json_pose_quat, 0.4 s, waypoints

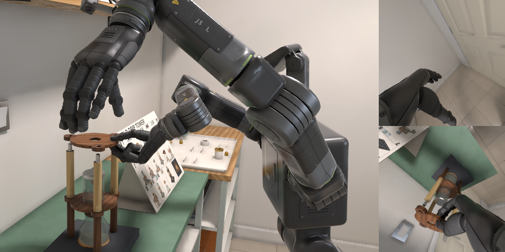R 543 94 311, 99 -14 5, 5 0 -100, 2, tips 16 37 124, 24 54 126, 8 54 125, -10 43 56, -22 42 51. L 519 482 467, 0 0 -100, -47 -88 0, 96, tips 15 12 123, 21 -106 124, 4 -106 125, -13 -107 122, -28 -104 102. Base. Camera 407 1069 597, -5 -97 -23, -100 4 6
{"right": {"position": [0.543, 0.094, 0.311], "rotation": [0.477, -0.452, 0.522, -0.544], "gripper": 0.002, "thumb": [0.016, 0.037, 0.124], "index": [0.024, 0.054, 0.126], "middle": [0.008, 0.054, 0.125], "ring": [-0.010, 0.043, 0.056], "little": [-0.022, 0.042, 0.051]}, "left": {"position": [0.519, 0.482, 0.467], "rotation": [0.001, -0.970, 0.244, -0.001], "gripper": 0.096, "thumb": [0.015, 0.012, 0.123], "index": [0.021, -0.106, 0.124], "middle": [0.004, -0.106, 0.125], "ring": [-0.013, -0.107, 0.122], "little": [-0.028, -0.104, 0.102]}, "base": [0.000, 0.000, 0.000]}

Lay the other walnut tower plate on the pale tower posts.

{"right": {"position": [0.543, 0.094, 0.308], "rotation": [0.476, -0.452, 0.523, -0.544], "gripper": 0.000, "thumb": [0.022, 0.071, 0.107], "index": [0.021, 0.042, 0.120], "middle": [0.004, 0.038, 0.115], "ring": [-0.010, 0.044, 0.056]}, "left": {"position": [0.519, 0.481, 0.467], "rotation": [0.002, -0.970, 0.244, -0.001]}}
